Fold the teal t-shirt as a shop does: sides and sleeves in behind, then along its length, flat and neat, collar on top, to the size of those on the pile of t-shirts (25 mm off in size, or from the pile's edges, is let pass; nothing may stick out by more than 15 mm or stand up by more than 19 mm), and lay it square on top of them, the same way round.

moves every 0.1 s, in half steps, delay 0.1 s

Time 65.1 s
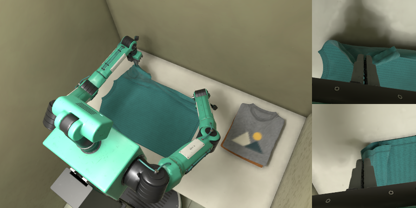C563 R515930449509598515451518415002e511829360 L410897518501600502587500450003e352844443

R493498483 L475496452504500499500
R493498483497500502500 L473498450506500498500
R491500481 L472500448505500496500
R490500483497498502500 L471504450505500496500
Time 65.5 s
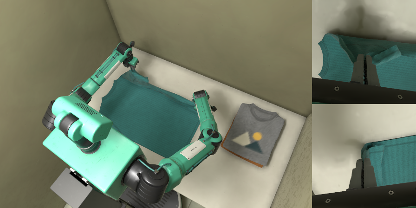C563 R514930446508599514450516415002e513829358 L405897508503600506587501450003e341850435

R490500483 L473508450506500495500
R490502483497500502500 L472510448506500495500
R491504481 L471514450509500496500
R494504482498500501500 L472518451509500496500
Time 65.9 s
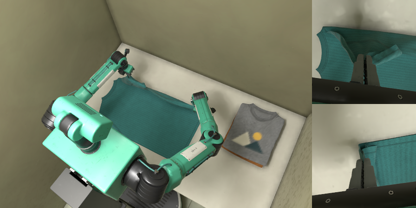C563 R511931443506599511451513414002e515830356 L398898497506599510587500450003e330854425

R493504483497500502500 L473520450511500495500
R491506484497500502500 L475522452512500493500
R491506484 L477526455511500492500
R493508483497500502500 L477530458511500492500
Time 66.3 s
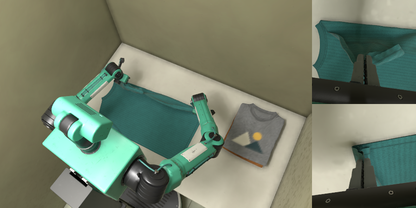C563 R510932440505599509450511414002e515831354 L392903487510598519587500450003e318856413

R494508485 L478530459512500493500
R493508488497500502500 L479532461512500493500
R495510486 L480534463514500492500
R495510486498500501500 L482534466514500492500e471496450
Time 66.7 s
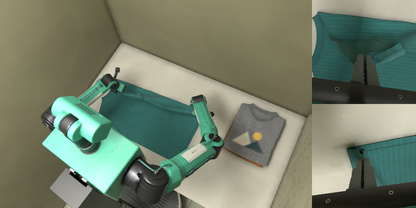C563 R508934437504600507450508414002e515832354 L387911478516595527587500450003e309857401

R496510488497500500500 L483536470514500492500e476496453
R496508491496500501500 L486536473516500491500e483500453
R494510492 L488536477516500491500
R496510491498500501500 L489534478514500492500
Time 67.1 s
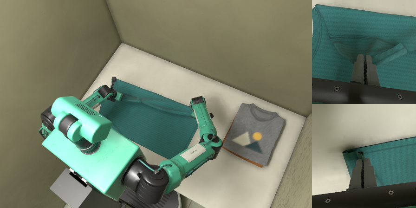C563 R507937435503600505450506414002e513833354 L384919471522590538586500450003e303856389

R499508491 L491532481514500492500
R498508494498500501500 L493532483514500492500
R498508494 L492532486512500493500
R498506494498500501500 L495528489512500493500
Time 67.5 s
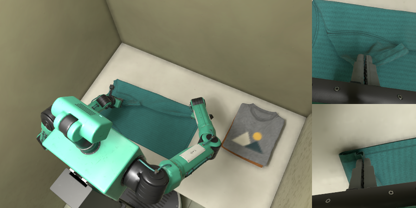C563 R506939434502600503450504414002e512834354 L381927468527584547586500450003e302857379

R498506494498498501500 L496524491511498495500
R496504495498498501500 L497522492509500496500
R498502497 L498512494506500498500
hold
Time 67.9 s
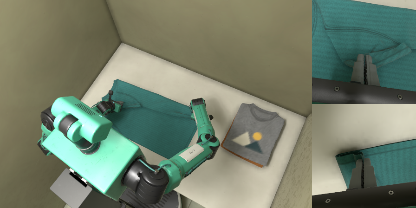C563 R506941433501600502450503413002e511835354 L380933466531579553586500450003e304858373

hold
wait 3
R502498499
hold
hold
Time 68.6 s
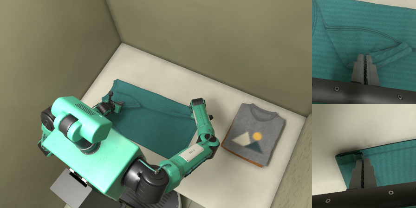C563 R506942433501600502450503413002e510835355 L380934466531578554587500450003e304858372

hold
L499498498
R502496499 L501494502
R503494500 L506488508497500502500
R502494503 L509480513492500503500
R504494505 L511476515491500504500
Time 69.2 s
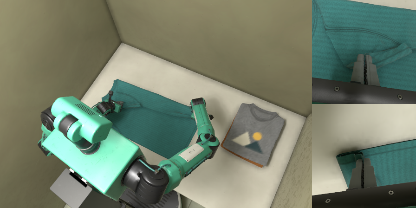C563 R506941434501600502450503413002e510835355 L381932467530579553587500450003e304858374

R504492505502500499500 L510474517489500505500
R504490505 L511474519489500505500
R504490505503500500500 L514470519489500508500
R505490506503500500500 L515468521489500508500
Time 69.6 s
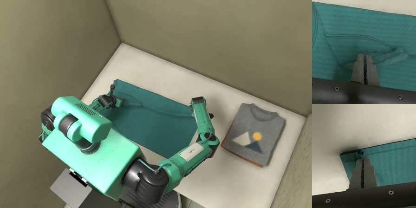C563 R507940435502600503450503413002e510834356 L383927471527584547587500450003e304858382

R506490505502500499500 L515466524488500507500
R506490508502500499500 L516466525488502507500
R506490508502500499500 L517464527486502508500
R506488508502500499500 L517464527486500508500
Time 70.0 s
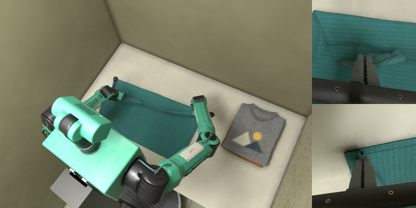C563 R508938437502600504450505413002e511833356 L387921477522589539586500450003e307858393

R506488508502500499500 L517462530486500508500
R506488508502500499500 L520462530484500509500
R506488508503500498500 L521462532484500509500
R507486510 L522460534486500508500
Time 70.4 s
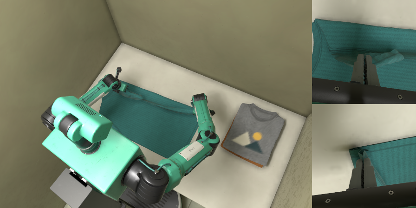C563 R510936440503600505450506413002e511832358 L391913484517594528586500450003e313857405

R509486509504500499500 L521460536486500508500
R507486510 L521462536487500509500
R507488510503500498500 L524464537487500509500
R507488510503500498500 L525466538488500507500
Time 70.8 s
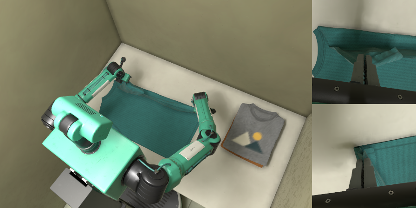C563 R511934443504600508450509414002e511831358 L395905492510598518586500450003e322856418

R507488510503500498500 L524468540488500507500
R508488511503500498500 L524472540490500507500
R507492510504500499500 L525478538492500506500
R507494510504500499500 L524482537494500505500
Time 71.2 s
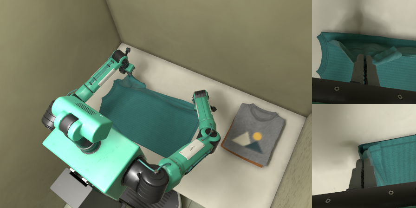C563 R513932446506599510450512414002e511830359 L401899502505600508586500450003e334852430

R507494510503500498500 L524486540495500504500
R507494510503500498500 L524494540495500504500
R506496508503500498500 L523498538497500502500
R507498510503500498500 L522500536498500501500
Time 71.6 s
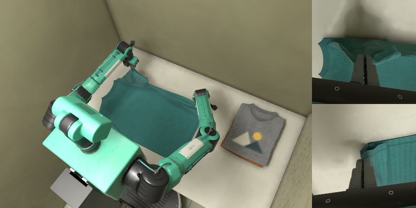C563 R515931449507599512450514414002e510829361 L406897511502600503586500450003e345848439

R507500510503500498500 L523504535498500501500
R506500508503500498500 L522508534
R505500506503498498500 L521508532
R506502505504498499500 L521508529500500500500
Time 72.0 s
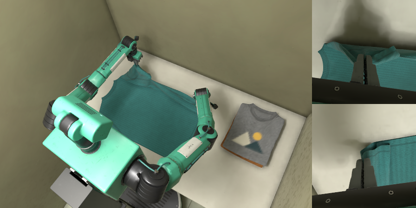C563 R516931451509599514450517415002e508829363 L411898520501600501587500450003e354843445

R506502505504500499500 L517508527
R505500504503500498500 L516508525
R504500505503500498500 L515508524500500500500
R504500505 L514506522498500501500
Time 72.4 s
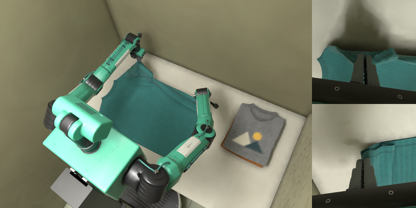C563 R517932453509598517451519415002e506829364 L415901527501600501587500450003e363838449

R501500502502500499500 L509504513
L504500502
R499496496
L499494496
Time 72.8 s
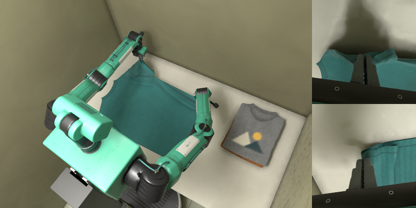C563 R518933455510598518451521415002e504830366 L418903531500600499587500450003e369834452

hold
hold
hold
hold
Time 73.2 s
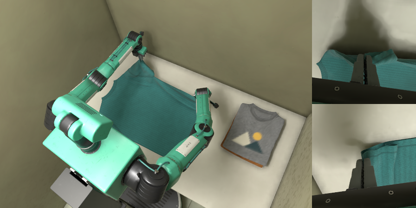C563 R518933455510598518451521415002e504830366 L417903531500600500587500450003e369834452

hold
hold
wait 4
L497494490
R498494494500500500500 L491492481
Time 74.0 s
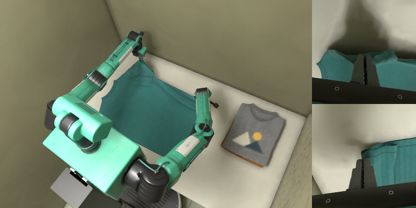C563 R518933455510598518451521415002e504830366 L417902530500600500587500450003e369834452

R498492494498500501500 L488490477
R500494493 L488488477
R497494492498500501500 L487490475
R496496491 L486492473
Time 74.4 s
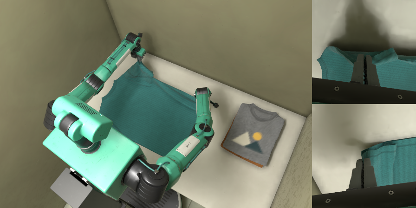C563 R518933454510598517451519415002e505829365 L415901526500600500587500450003e363838449

R497496490498500501500 L486492471
R498496487498500501500 L485490469
R495494486498500501500 L484490467502500499500
R492496486498500501500 L482492466
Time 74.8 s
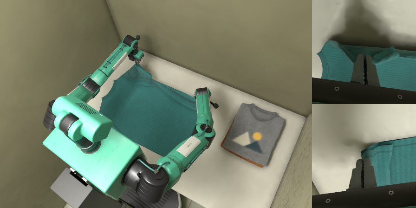C563 R517932453509598515451518415002e506829364 L412899520500600500587500450003e357842445

R491496484497500502500 L480494463504500499500
R493496483 L480494463504500499500
R494498482498500501500 L479494464503500498500
R490500480497500502500 L480496463505500496500
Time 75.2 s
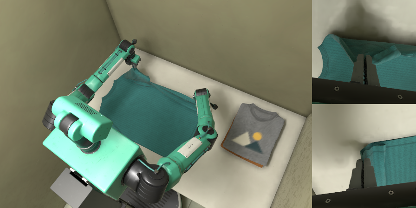C563 R515932450508599514451516414002e508829362 L407898513501600503587500450003e348847440

R486502478495500504500 L482502461506500495500
R486508473494500502500 L481508464506500495500
R485514469492500503500 L480514465508500494500
R484518467494500505500 L481520464511500495500
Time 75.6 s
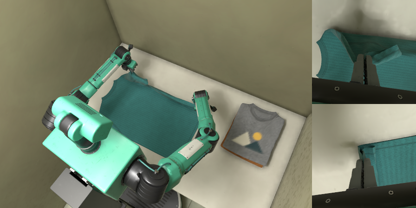C563 R513934445506599510450511414002e510830360 L403900505505600508587500450003e338851433

R485520469495500504500 L482522466511500495500
R486520471495500504500 L484522467511500495500
R486520473495500504500 L484524467512500493500
R487518475495500504500 L482526469512500493500
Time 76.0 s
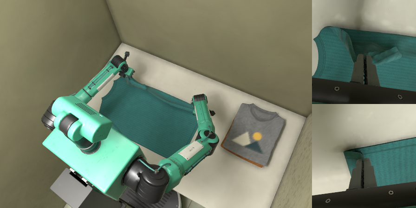C563 R509938439503600505450506414002e510833358 L399905498509598517587500450003e329855424

R488518477 L483528470512500493500e464506464
R490516480497500502500 L486530471511500492500
R493512483495500504500 L486530471511500492500
R495508489495500504500 L483530470512500493500
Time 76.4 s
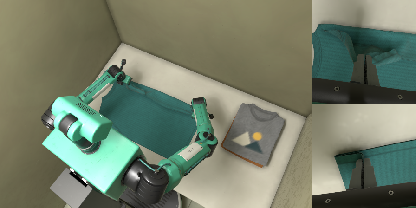C563 R507943435501600502450502414002e509835357 L395912492515596525587500450003e321857415

R497504492 L486528471512500493500
L486528471514500492500
L486528471514500492500
R500498497 L484526472514500492500
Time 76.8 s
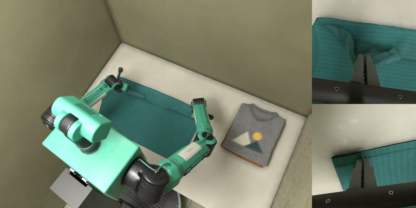C563 R506944434500600500450500414002e507836357 L392919486520592535587500450003e314858405

R500500497 L484524472514500492500
R499500496 L484526472514500492500
L487524475514500492500
L488524474514500492500
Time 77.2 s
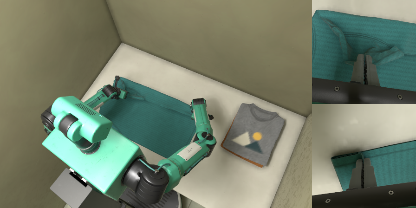C563 R506944434500600501450500414002e507836357 L388925480526586544587500450003e309859394

L488524474512500493500
L487524475512500493500
L486522478511500495500
R500500497 L487522479511500495500
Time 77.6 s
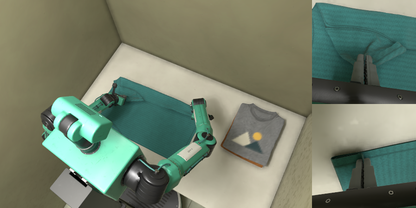C563 R506944434500600501450500414002e507836357 L386931475530580552586500450003e307859384

L490518480511500495500
L490518480509498496500
L490518483509498496500
L493518483508500494500
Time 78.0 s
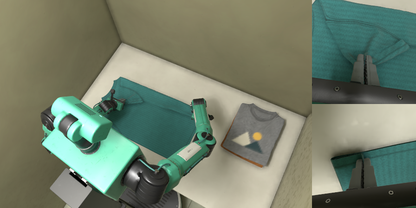C563 R506944434500600501450500414002e507836357 L383936472533575558587500450003e307860376

L494514485506500495500
L493512488506500498500
L496506491504500499500
hold
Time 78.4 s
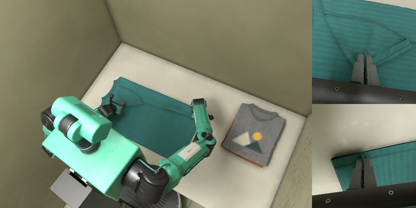C563 R506944434500600501450500414002e507836357 L382939469535571561587500450003e309861370

hold
hold
R498498497
L499498498
L495502494502500499500
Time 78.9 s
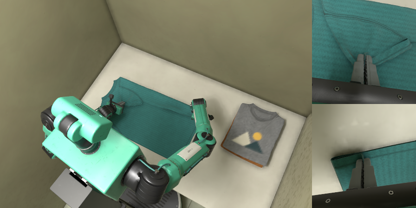C563 R506944434500600501450500414002e507836357 L382939469535571561587500450003e309861370

R499498496 L493508488503500498500
R498498494 L492510486505500496500
R498498494 L490510483508500497500
R498498494 L489510481508500497500
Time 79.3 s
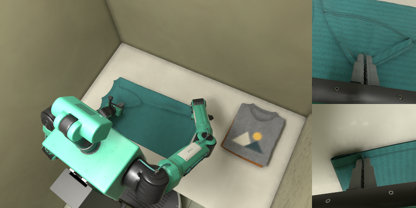C563 R506944433500600501450500414002e507836357 L381941467536569563587500450003e310861367

R497498492 L487510479505500496500
L490508483503500498500
R499498496 L491506484504500499500
L493504490
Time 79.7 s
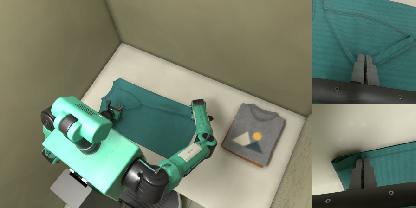C563 R505944432500600501450500414002e508836356 L378943463538565565587500450003e311861362

hold
L499500498500500500500
hold
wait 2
R498498497
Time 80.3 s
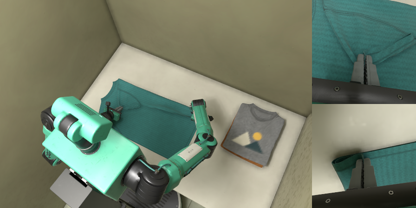C563 R506945432500600501450500414002e508836356 L378944462538564566587500450003e311861360

hold
R499498498
hold
hold
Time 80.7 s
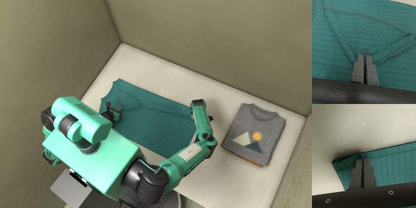C563 R505945432500600501450500414002e508836356 L378944462538564566587500450003e311861360

hold
R499498498500498500534 L500498497500500500529
hold
hold
hold
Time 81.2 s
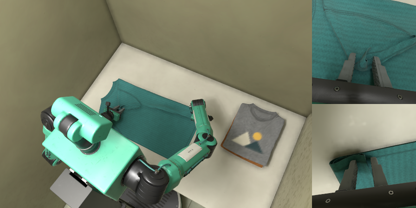C563 R505945432500600500450500413035e508836356 L377944462538564566587500450032e311861360

hold
hold
R499494496 L498496497498500501500
R497486492 L494490492495500504500
R496480488 L492482486491500504500
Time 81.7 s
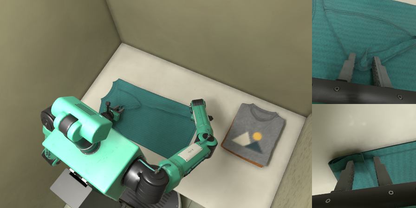C563 R505944432500600500450500413036e508836356 L377944462538565566587500450032e311860360

R495476486 L491478481489500505500
R495474486 L490476480488500507500
R492472486 L490474480486500508500
R492474486 L490474480486500508500
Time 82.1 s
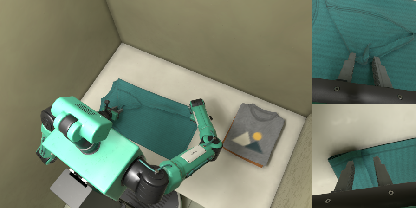C563 R504939430500600501450501413036e514834352 L375939458534573559587500450032e304857361

R492474486 L489476478486500508500
R493474488 L490478480488500507500
R496478488 L493480483489500505500
R496484491 L495486489494500505500
